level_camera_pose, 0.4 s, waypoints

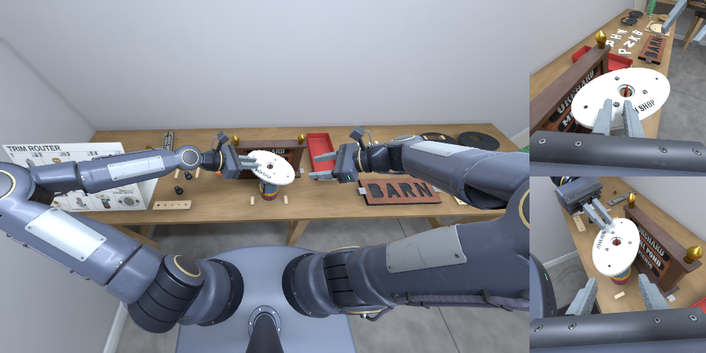R 162 449 334, -73 62 29, 37 0 93, 60. L -38 494 386, 81 50 32, 37 0 -93, 16. Base. Head -3 56. Camera 729, 0 83 55, 100 0 0
R541612334427562529537500593060 L491623347581550532537500407016 B500500500 E500500

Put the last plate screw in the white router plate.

L488622346580550533538500408016
